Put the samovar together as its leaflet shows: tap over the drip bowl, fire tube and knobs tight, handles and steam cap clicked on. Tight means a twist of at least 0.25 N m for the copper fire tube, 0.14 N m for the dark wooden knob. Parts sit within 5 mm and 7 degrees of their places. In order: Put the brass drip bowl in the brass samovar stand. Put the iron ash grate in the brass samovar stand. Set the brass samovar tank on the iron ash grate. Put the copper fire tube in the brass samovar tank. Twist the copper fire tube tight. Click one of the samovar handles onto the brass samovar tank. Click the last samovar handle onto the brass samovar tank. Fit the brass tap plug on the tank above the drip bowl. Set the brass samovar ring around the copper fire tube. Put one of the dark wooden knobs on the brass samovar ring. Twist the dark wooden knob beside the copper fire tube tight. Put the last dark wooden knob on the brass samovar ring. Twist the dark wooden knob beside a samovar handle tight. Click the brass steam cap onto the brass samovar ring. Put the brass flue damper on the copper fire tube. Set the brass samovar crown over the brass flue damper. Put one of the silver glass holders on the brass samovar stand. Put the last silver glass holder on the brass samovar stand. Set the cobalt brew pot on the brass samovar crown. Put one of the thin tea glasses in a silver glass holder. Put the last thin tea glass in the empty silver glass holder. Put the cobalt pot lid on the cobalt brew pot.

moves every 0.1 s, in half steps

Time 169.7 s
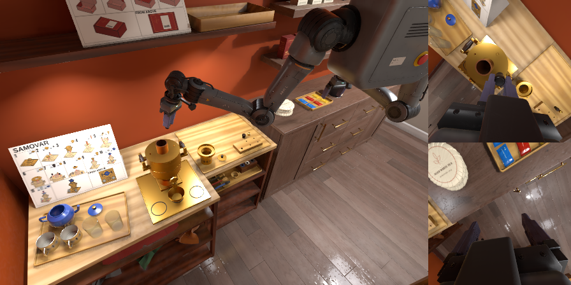C542 R684669548496599515598500522094e713630456 L451652446475597503539507592022e553626437

L422490433501470494500
L424508434502468492500
L435532440502470490500
L448554454503474488500
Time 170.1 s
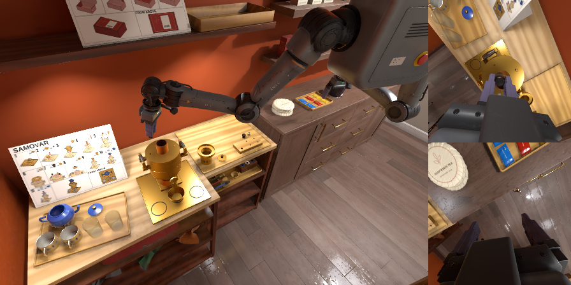C542 R683669548496599515598500522094e713630456 L435656432483598500517503598022e536618433

L468568469502476482500
L486568482501478478500
L498556493501484480500
L502538499501490486500
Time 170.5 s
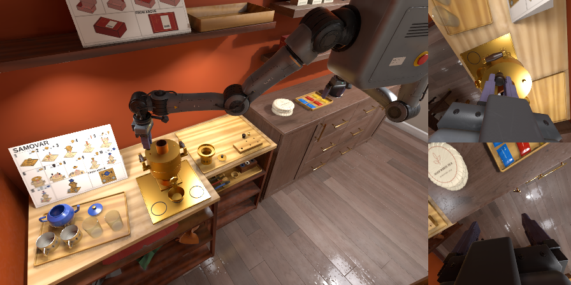C542 R684669548496599515598500522094e713630456 L432668429497600500504500600022e525609432

L504520501500494492500
L502506500
hold
hold
L500502500
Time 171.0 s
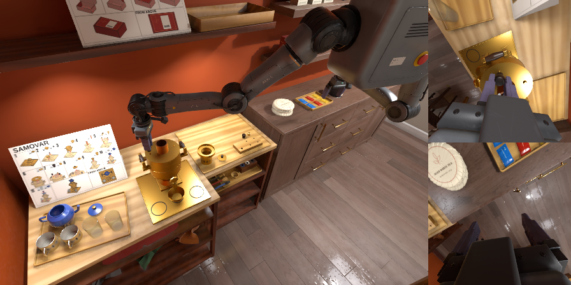C542 R684669548496599515598500522094e713630456 L433670428500600500501500600022e523607432

L500504500
L502508499500500498500
L504510499
L502508500
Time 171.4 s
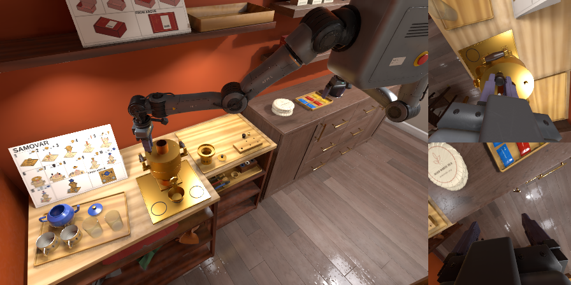C542 R684669548496599515598500522094e713630456 L433672428501600500501500600022e523607432

L500510500500500498500
L500510500
L498508500
L500510500
